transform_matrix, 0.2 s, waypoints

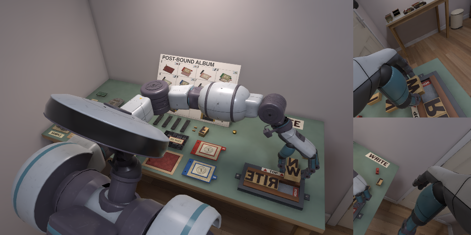R 604 -558 301, 0 0 -100, 100 0 0, 119, tips 21 -14 152, 30 130 154, 6 130 155. L 596 -367 85, -16 -3 -99, -12 99 -1, 47, tips 22 -23 153, 29 -90 155, 6 -90 154. Camera -74 -317 817, 65 42 -64, 50 -86 -6
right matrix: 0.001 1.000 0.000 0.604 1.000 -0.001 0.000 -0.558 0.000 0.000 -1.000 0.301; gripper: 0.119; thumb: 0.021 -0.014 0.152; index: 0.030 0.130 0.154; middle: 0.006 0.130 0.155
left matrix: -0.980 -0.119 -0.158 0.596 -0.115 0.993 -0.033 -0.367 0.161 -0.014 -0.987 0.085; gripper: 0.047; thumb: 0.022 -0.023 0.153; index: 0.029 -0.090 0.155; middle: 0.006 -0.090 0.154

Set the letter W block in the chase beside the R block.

right matrix: 0.000 1.000 -0.001 0.605 1.000 0.000 0.000 -0.558 0.000 -0.001 -1.000 0.300
left matrix: -0.977 -0.102 -0.185 0.565 -0.097 0.995 -0.036 -0.379 0.188 -0.018 -0.982 0.063; gripper: 0.032; thumb: 0.023 -0.041 0.150; index: 0.029 -0.078 0.152; middle: 0.006 -0.083 0.153
